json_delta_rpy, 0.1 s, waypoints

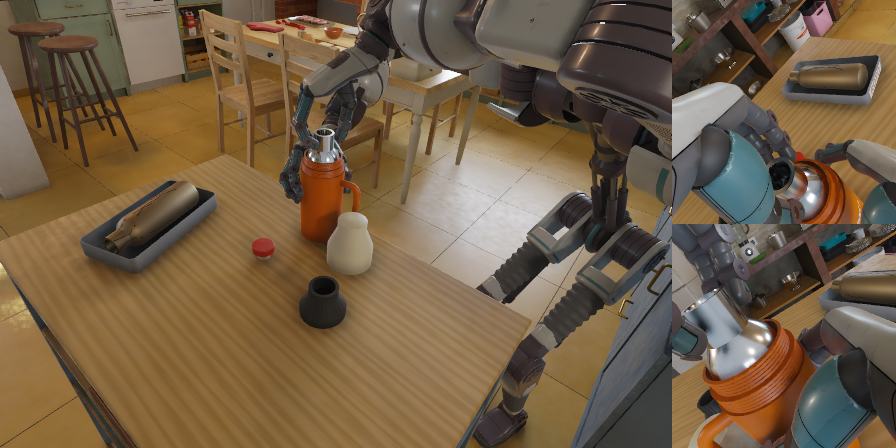R 612 -187 114, 10 86 -50, 99 -12 0, 84, tips 22 7 153, 30 110 155, 6 113 154. L 611 -185 238, 0 0 -100, -100 -1 0, 40, tips 21 -27 153, 34 -87 155, 8 -88 154. Base. Camera 922 501 581, -36 -72 -60, -91 41 5

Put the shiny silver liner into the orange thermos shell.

{"right": {"position": {"x": -0.9, "y": -0.9, "z": 0.4}, "grip": 0.58, "thumb": {"thumb_x": 1.8, "thumb_y": 38.8, "thumb_z": -5.2}, "index": {"index_x": -0.3, "index_y": -25.4, "index_z": -1.2}, "middle": {"middle_x": 0.0, "middle_y": -15.4, "middle_z": -1.2}}, "left": {"position": {"x": 0.0, "y": 0.0, "z": 30.0}, "rotation": {"roll": -0.1, "pitch": 0.1, "yaw": -0.3}, "grip": 0.48, "thumb": {"thumb_x": 0.1, "thumb_y": 8.1, "thumb_z": 0.0}, "index": {"index_x": -1.0, "index_y": -9.6, "index_z": 0.0}, "middle": {"middle_x": 1.0, "middle_y": -10.0, "middle_z": 0.0}}, "base": {"forward": 0.0, "left": -0.2, "turn_left": 0.0}}
